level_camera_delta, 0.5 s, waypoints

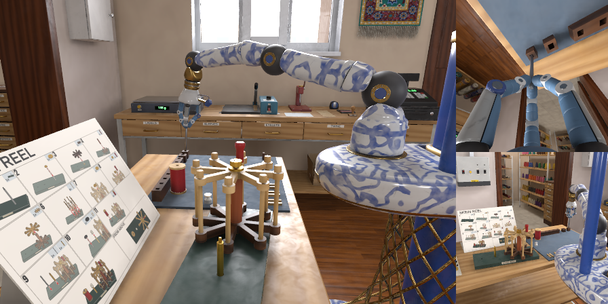R -166 253 1260, -17 98 12, -88 -10 -46, 2, tips 0 -10 146, 7 4 146, -8 5 146. Base. Camera 405, 0 28 96, 100 0 0

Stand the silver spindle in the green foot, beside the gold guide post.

R504485497499500499498t500512493i484491489m515491490 B500500500
